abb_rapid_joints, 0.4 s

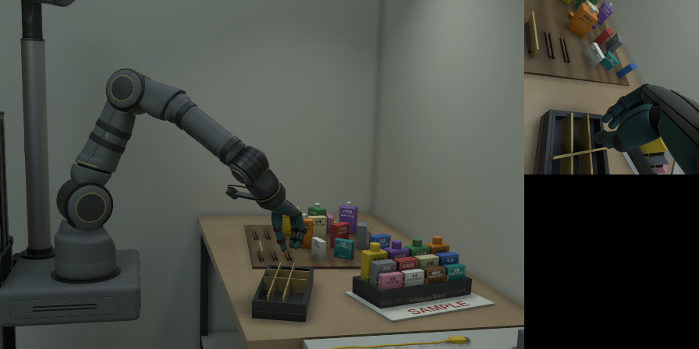R joints -18 17 -46 111 64 46 -98, 497 -91 98, 8 -5 -100, 87 49 4, 14, tips 13 26 105, 17 53 106, 4 53 105. Torso joints 517. Base. Camera 170 -1405 470, 19 97 -16, 98 -19 2
MoveAbsJ [-18.0,17.3,-46.3,111.4,64.1,46.0,-97.8], vmax, fine, tool0;
g_MoveTo 14.2;
Set_thumb [12.8,26.0,104.9];
Set_index [17.3,52.7,105.6];
Set_middle [3.6,52.9,105.4];
Set_torso [517.0];
Set_base [0.0,0.0,0.0];

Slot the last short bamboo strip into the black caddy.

MoveAbsJ [-41.7,8.4,-46.8,120.9,46.7,19.5,-56.7], vmax, fine, tool0;
g_MoveTo 14.5;
Set_thumb [13.0,25.9,104.9];
Set_index [17.3,52.8,105.6];
Set_middle [3.7,53.0,105.4];
Set_base [0.0,0.1,0.0];
